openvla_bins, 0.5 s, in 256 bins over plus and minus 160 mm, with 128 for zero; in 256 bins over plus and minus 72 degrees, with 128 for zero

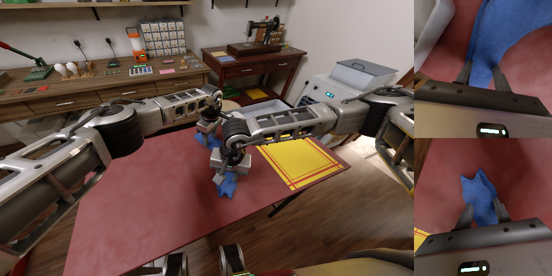R 67 135 477, 0 69 73, -97 -18 17, 45. L 12 6 598, 0 69 73, -59 59 -55, 45. Base. Camera 456, 0 -69 -73

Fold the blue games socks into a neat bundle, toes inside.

156 94 112 128 131 131 111 125 105 101 128 127 127 105 128 128 128
